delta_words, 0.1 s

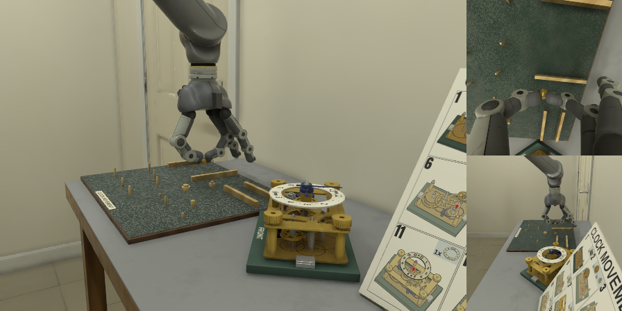R -63 204 848, 0 100 1, 83 0 56, 6, tips 0 -16 158, 30 106 171, 0 13 160, -30 105 171. Base. Camera 267, 0 22 97, 100 -1 0

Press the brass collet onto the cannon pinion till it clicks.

R up 8 tipaway 0 close 6t500503498i500495502m500495497r500491504 B500500500
